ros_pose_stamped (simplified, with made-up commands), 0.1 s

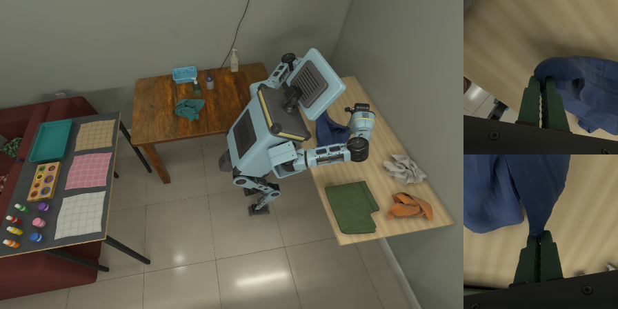R 562 -48 975, 12 1 -99, 85 51 11, 3. L 450 226 1001, 13 -1 -99, 50 -86 8, 5. Base. Camera -301 -886 2207, 6 55 -83, 99 -16 -4
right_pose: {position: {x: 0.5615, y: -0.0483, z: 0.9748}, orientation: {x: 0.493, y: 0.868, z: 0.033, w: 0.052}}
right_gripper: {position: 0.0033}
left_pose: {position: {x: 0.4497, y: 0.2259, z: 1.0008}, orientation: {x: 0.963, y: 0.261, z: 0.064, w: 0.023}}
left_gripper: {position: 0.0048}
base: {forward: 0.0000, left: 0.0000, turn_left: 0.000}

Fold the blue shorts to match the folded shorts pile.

right_pose: {position: {x: 0.5591, y: -0.0552, z: 0.9957}, orientation: {x: 0.523, y: 0.849, z: 0.041, w: 0.062}}
right_gripper: {position: 0.0000}
left_pose: {position: {x: 0.4558, y: 0.2243, z: 1.0128}, orientation: {x: 0.964, y: 0.257, z: 0.070, w: 0.015}}
left_gripper: {position: 0.0000}
base: {forward: 0.0000, left: 0.0001, turn_left: 0.000}
